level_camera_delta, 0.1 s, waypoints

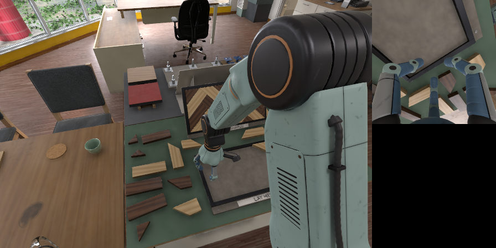R 95 645 356, 1 100 -7, -76 -4 -65, 49, tips 0 -32 146, 28 16 147, -28 16 147. Base. Camera 722, 0 72 69, 100 0 0

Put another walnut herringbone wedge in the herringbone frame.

R501500501500500500499t500500500i499499499m501500499 B515523495
